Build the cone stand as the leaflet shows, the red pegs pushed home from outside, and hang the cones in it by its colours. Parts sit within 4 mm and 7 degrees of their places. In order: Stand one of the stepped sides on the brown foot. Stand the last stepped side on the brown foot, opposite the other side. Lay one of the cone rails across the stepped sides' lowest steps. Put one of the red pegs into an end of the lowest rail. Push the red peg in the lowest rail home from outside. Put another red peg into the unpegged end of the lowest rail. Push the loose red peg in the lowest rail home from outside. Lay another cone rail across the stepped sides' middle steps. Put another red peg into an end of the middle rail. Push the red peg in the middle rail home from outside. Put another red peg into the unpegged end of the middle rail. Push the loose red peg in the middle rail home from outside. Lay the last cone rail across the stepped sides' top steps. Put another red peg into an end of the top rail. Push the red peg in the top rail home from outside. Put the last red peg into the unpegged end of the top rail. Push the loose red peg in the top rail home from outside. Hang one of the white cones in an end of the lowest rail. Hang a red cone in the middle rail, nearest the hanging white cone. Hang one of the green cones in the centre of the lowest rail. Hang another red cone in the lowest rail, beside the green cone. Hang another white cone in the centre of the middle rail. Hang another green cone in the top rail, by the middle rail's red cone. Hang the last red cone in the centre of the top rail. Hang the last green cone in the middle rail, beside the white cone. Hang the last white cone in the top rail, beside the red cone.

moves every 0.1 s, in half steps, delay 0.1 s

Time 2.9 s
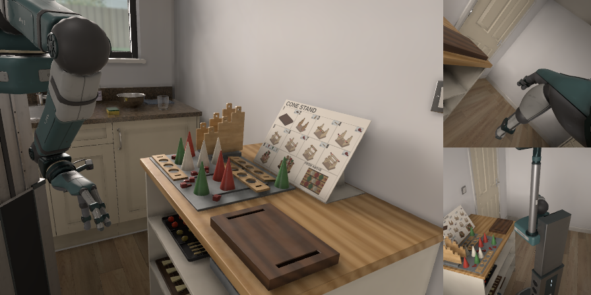C518 R434601404537588470562453438096t515488623i521606624m504606625e440505393

hold
R498494491500502500500
R497486477501508502500
R496470448503516503500
R496450417505524503500
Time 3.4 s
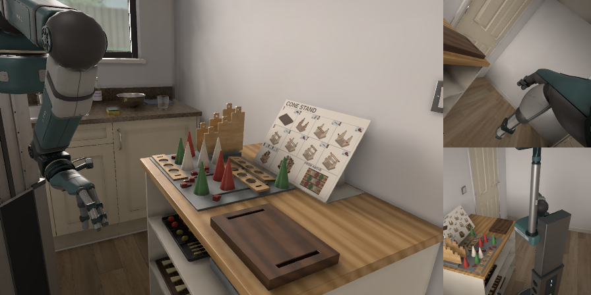C518 R434599401535589470560454435096t515488623i521606624m504606625e439502391

R492436395505528505500
R489428384506528508500
R486424379506526508500
R484422381507524506500
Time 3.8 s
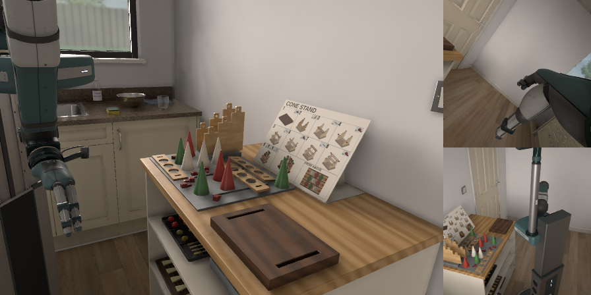C518 R432585378525591468548459422096t515488623i521606624m504606625e428476380

R479420384509522506500
R476414387509520506500
R471406392509520506500
R464402401509518506500
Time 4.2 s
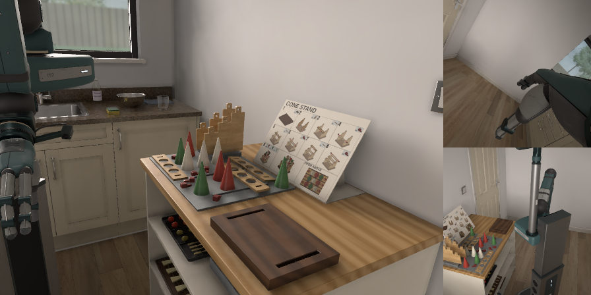C518 R428568354517594470537466413096t515488623i521606624m504606625e412444382

R456398409511518505500
R452394416511518505500
R446388427513516505500
R441386436513516505500
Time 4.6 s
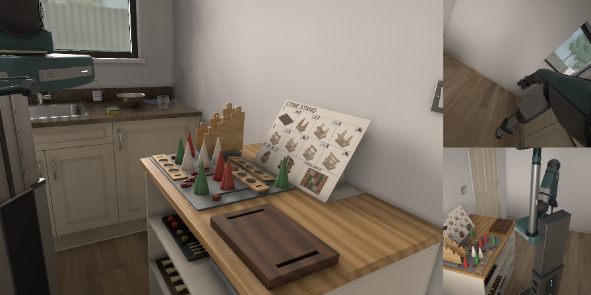C518 R419546336510597476526475407096t515488623i521606624m504606625e396421396

R436384450513516505500
R432382459513516505500
R427382468513516505500
R425382478513516505500
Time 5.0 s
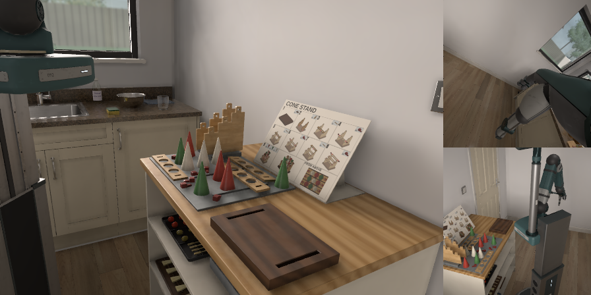C518 R406521326505599485516484402096t515488623i521606624m504606625e386408415

R421382485514516503500
R419382493512516503500
R422386498512516503500
R426394501512514503500
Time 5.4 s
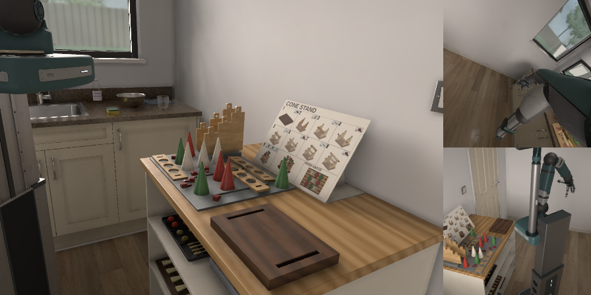C518 R390496323501600493504493400096t515488623i521606624m504606625e380402431

R438416499510512502500
R457444500508508502500
R476470498
R490490500502502500500
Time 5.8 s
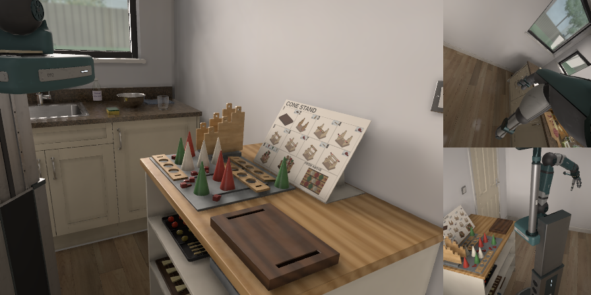C518 R379480324500600500497500400096t515488623i521606624m504606625e379401437

R496500499
hold
R498500500
hold
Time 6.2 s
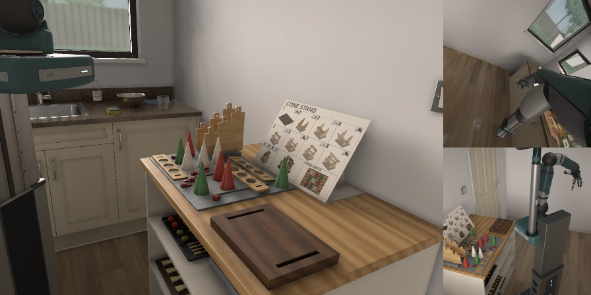C518 R378480324500600500496500400096t515488623i521606624m504606625e378401437

hold
R500506500e500506500
R500516500e500516500
R500528500e500528500
R500538500e500538500
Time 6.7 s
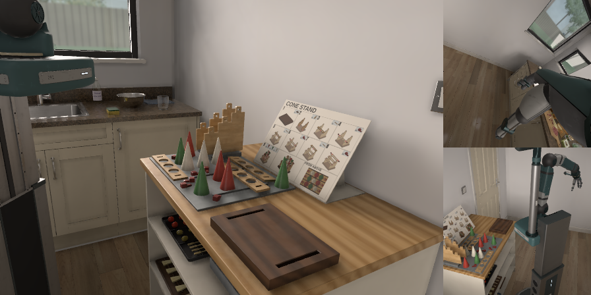C518 R378482324500600500496500400096t515488623i521606624m504606625e378403437

R500546500e500544498
R500552500e500544498
R500552500e500542498
R500546500e500542498
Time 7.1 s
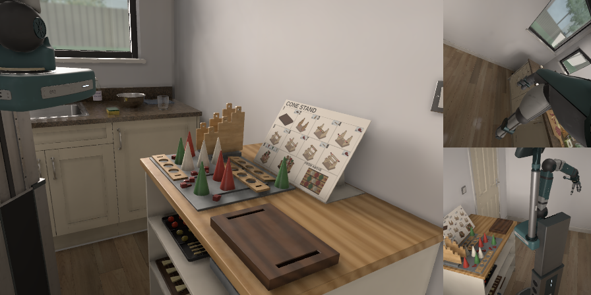C518 R378492324500600500496500400096t515488623i521606624m504606625e378411437

R500542500e500542500
R500542500e500542500
R500540500e500542500
R500540500e500542500
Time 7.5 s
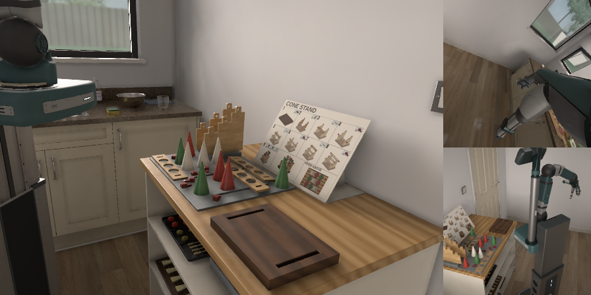C518 R378502324500600500496500400096t515488623i521606624m504606625e378420437

R500538500e500542502
R500542500e500542500
R500540500e500542500
R500542500e500542500
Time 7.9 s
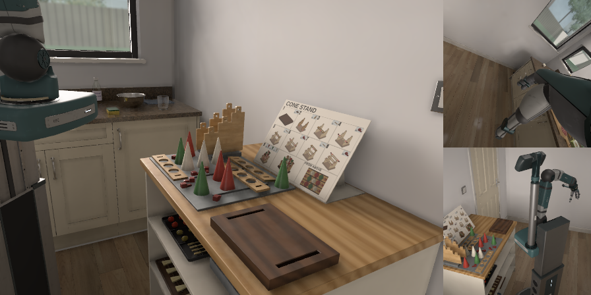C518 R378511324500600500496500400096t515488623i521606624m504606625e378429437

R500540500e500542500
R500542500e500542500
R500542500e500542500
R500542500e500542500
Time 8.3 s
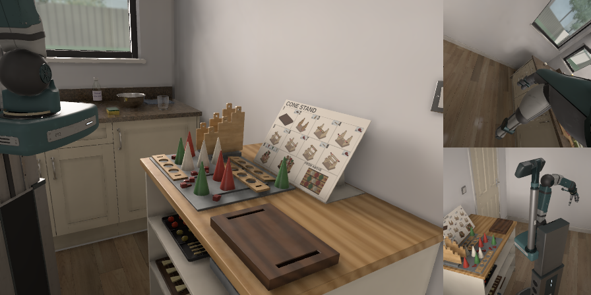C518 R378519324500600500496500400096t515488623i521606624m504606625e378438437

R500542500e500542500
R500540500e500542500
R500540500e500542500
R500536500e500542502
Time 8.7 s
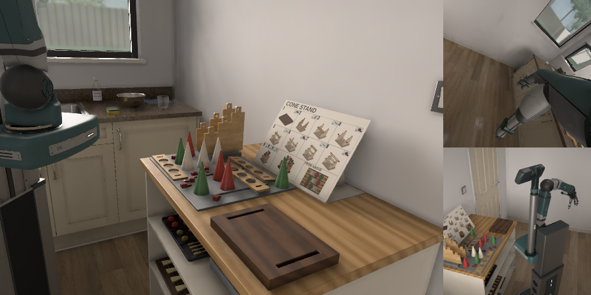C518 R378528324500600500496500400096t515488623i521606624m504606625e378447437

R500528500e501540504
R500516500e501526504
hold
hold
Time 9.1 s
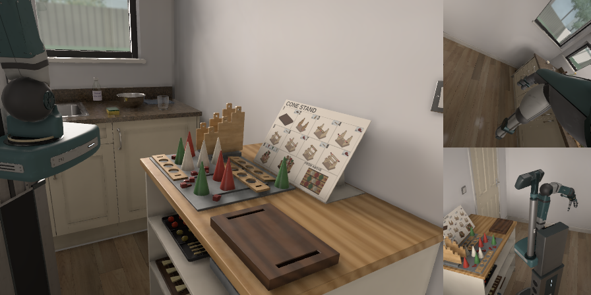C518 R378533324500600500496500400096t515488623i521606624m504606625e378455437

hold
B500500502
B500500505
B501500511
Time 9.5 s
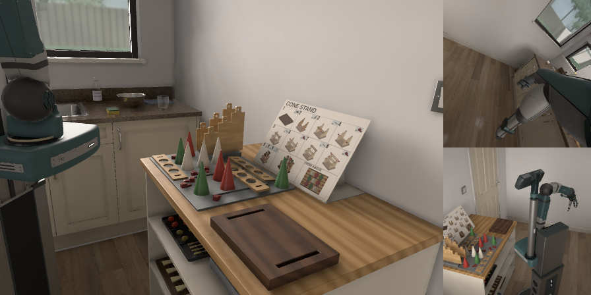C518 R379533324500600500497500400096t515488623i521606624m504606625e378455437

B501500516
B501500521
R502500500 B501500526
B501500531
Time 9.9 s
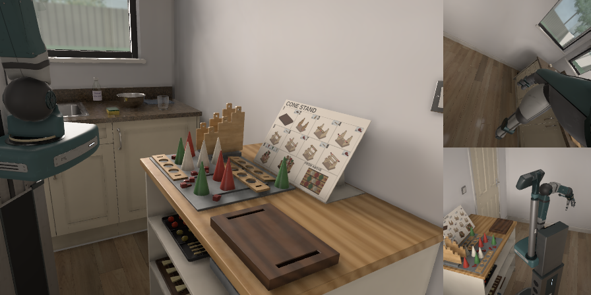C518 R385533325500600500502500400096t515488623i521606624m504606625e379455438

B502500536
B502500540
B502500545
B502500549
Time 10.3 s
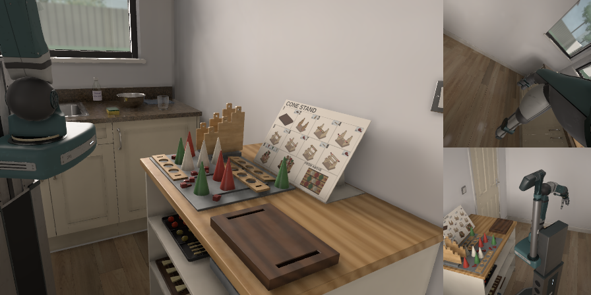C518 R400533328500600500513500401096t515488623i521606624m504606625e381455439

B503500553
R502500500 B503500557
B503500561
B503500565
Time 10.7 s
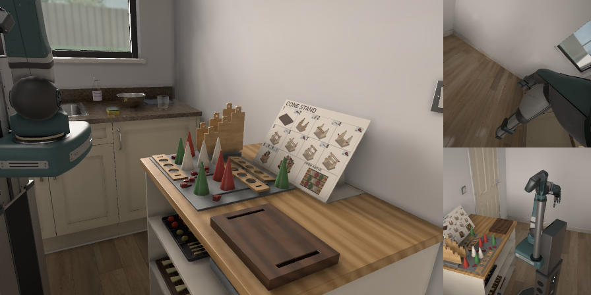C518 R418533334500600500526500403096t515488623i521606624m504606625e384455442

B504500568
B504500571
B504500575
R501500502 B503500578
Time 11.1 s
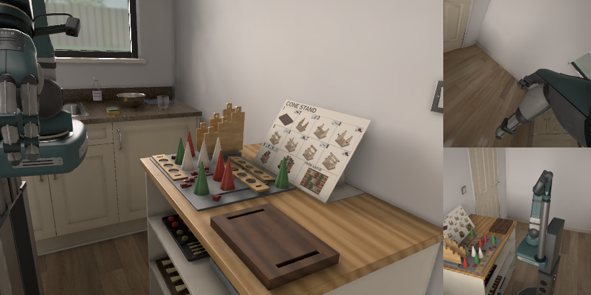C518 R444533349500600500547500412096t515488623i521606624m504606625e387455446

B504500580
B504500581
B504500584
B504500586
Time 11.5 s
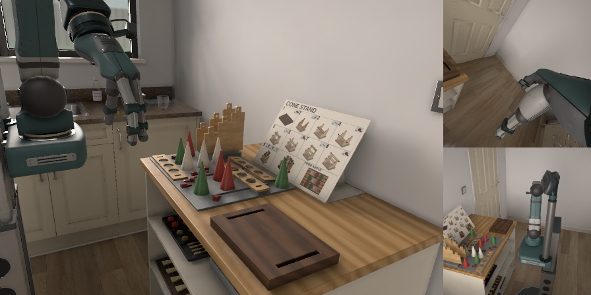C518 R468533370500600500567500425096t515488623i521606624m504606625e389455452

B505500587
B505500588
B505500589
B504500590
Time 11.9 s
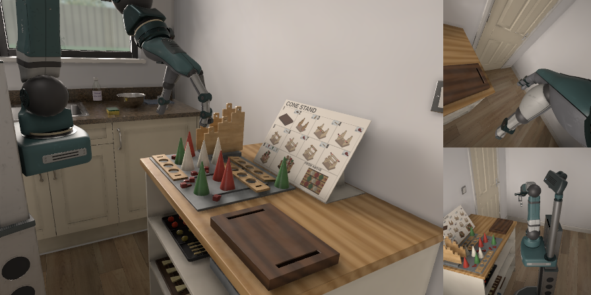C518 R485533395500600500581500442096t515488623i521606624m504606625e390455458

B504500591
B504500590
B505500589
B505500588
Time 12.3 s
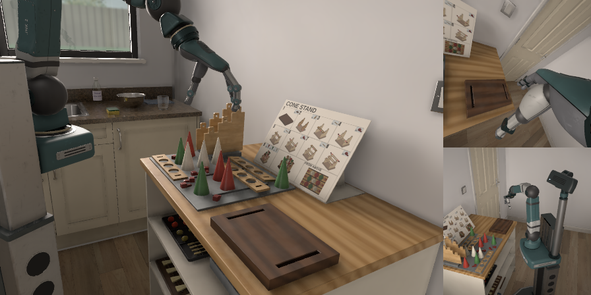C518 R498533433500600500595500468096t515488623i521606624m504606625e389455464

B505500588
B504500587
B504500586
B504500583
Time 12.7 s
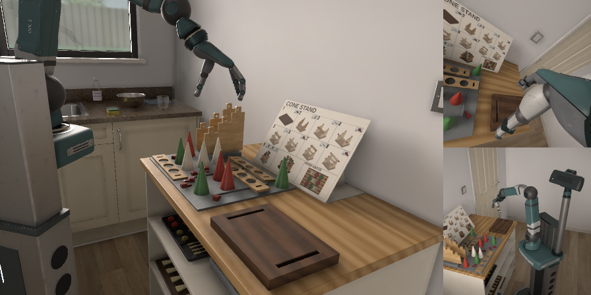C518 R500533468500600500600500494096t515488623i521606624m504606625e387455470

B505500582
B505500579
B504500576
R500500500 B503500573
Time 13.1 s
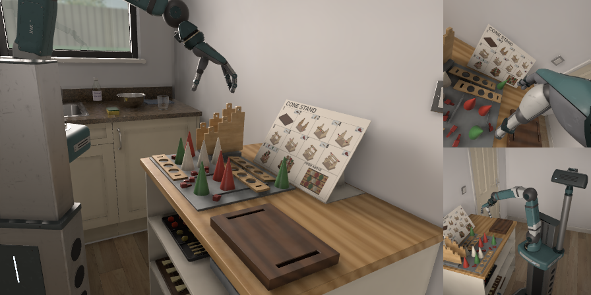C518 R494533499500600500599500517096t515488623i521606624m504606625e384455475

B504500570
B504500567
B504500563
B503500559
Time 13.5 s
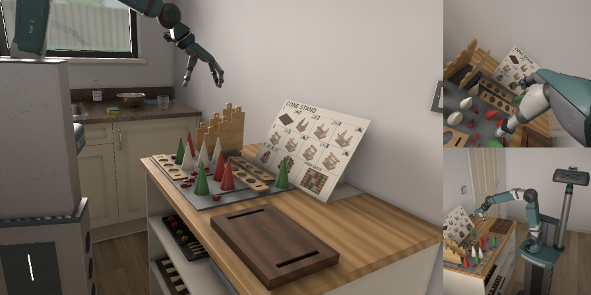C518 R483533525500600500593500537096t515488623i521606624m504606625e380455479

R500500498 B503500555
B502500551
B502500546
B502500542
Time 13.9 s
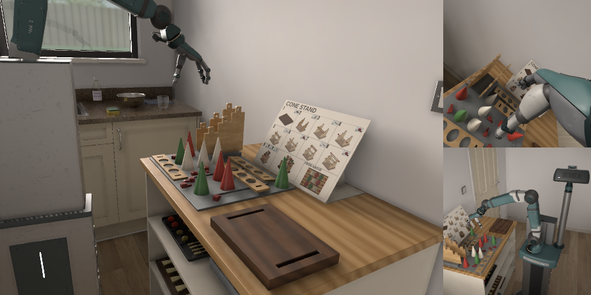C518 R473533540500600500587500550096t515488623i521606624m504606625e376455481

B503500537
R500500500 B502500533
B502500528
B501500523
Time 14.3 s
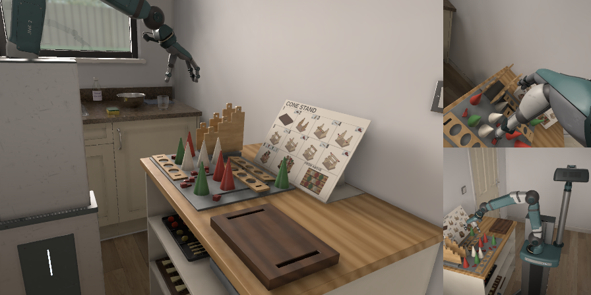C518 R462533553500600500580500560096t515488623i521606624m504606625e374455482

B501500518
R500500500 B501500513
B501500508
B502500503
